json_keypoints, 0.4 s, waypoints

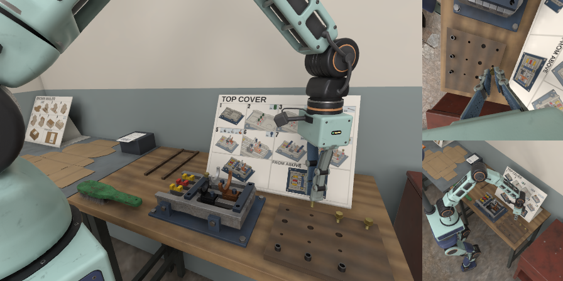R 511 -192 72, -1 0 -100, 70 72 0, 12. Base. Camera 53 -311 360, 68 64 -34, 67 -74 -6
{"arm": {"points": [512.2, -192.0, 192.4, 500.3, -203.2, 72.5, 522.5, -180.4, 72.3]}, "base": [0.0, 0.0, 0.000]}

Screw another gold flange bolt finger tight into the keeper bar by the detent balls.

{"arm": {"points": [492.9, -164.4, 250.7, 489.1, -176.7, 130.6, 495.5, -150.4, 130.8]}, "base": [0.0, 0.1, 0.000]}
